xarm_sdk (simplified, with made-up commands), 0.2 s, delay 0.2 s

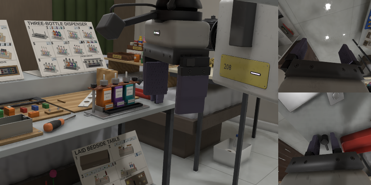R 64 -607 18, 0 0 -100, 19 -98 0, 33. L 506 347 295, 0 0 -100, 0 -100 0, 94. Base. Camera 719 740 400, -37 -90 -23, -93 38 4
right.set_servo_cartesian([64.0, -606.8, 18.5, -179.8, 0.0, 11.1])
right.set_gripper_position(298)
left.set_servo_cartesian([506.2, 347.3, 294.6, 180.0, 0.0, 0.0])
left.set_gripper_position(850)
base.move(0.0, 0.0, 0.0)

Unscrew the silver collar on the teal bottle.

right.set_servo_cartesian([77.5, -605.0, 103.3, -179.9, 0.0, -32.1])
right.set_gripper_position(398)
left.set_servo_cartesian([506.1, 347.0, 294.2, 180.0, 0.0, 0.0])
